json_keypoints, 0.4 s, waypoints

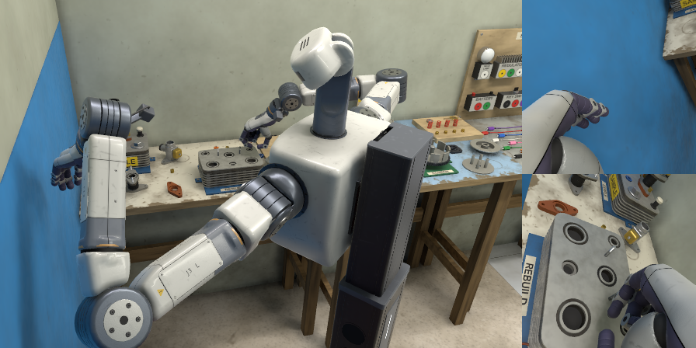R 462 -313 109, 0 0 -100, 92 39 0, 5, tips 17 32 107, 18 62 108, 7 44 74, -10 41 66, -21 39 60. L 366 389 339, 0 0 -100, -100 4 0, 96, tips 15 12 123, 21 -106 124, 4 -106 125, -13 -107 122, -28 -104 102. Base. Camera -361 863 879, 48 -71 -52, -82 -58 3
{"right": {"points": [462.0, -313.7, 229.2, 450.7, -318.3, 109.2, 474.0, -308.4, 109.3], "thumb": [17.5, 32.3, 106.6], "index": [18.0, 61.6, 107.8], "middle": [6.6, 43.8, 73.6], "ring": [-9.6, 40.8, 65.6], "little": [-21.4, 39.2, 59.6]}, "left": {"points": [365.8, 389.3, 459.3, 308.1, 391.3, 339.2, 424.0, 386.4, 339.4], "thumb": [15.0, 12.0, 123.1], "index": [21.1, -105.7, 124.2], "middle": [4.0, -106.2, 125.3], "ring": [-12.6, -106.9, 121.5], "little": [-28.2, -104.4, 102.2]}, "base": [0.0, 0.0, 0.000]}

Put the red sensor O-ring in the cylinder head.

{"right": {"points": [430.3, -325.3, 215.6, 417.6, -324.5, 95.6, 443.1, -326.1, 95.6], "thumb": [17.5, 32.1, 106.6], "middle": [6.6, 43.7, 73.3], "ring": [-9.6, 40.8, 65.1], "little": [-21.4, 39.4, 59.4]}, "left": {"points": [365.9, 389.4, 459.2, 308.2, 391.4, 339.1, 424.1, 386.5, 339.3]}, "base": [-0.1, -0.1, 0.000]}
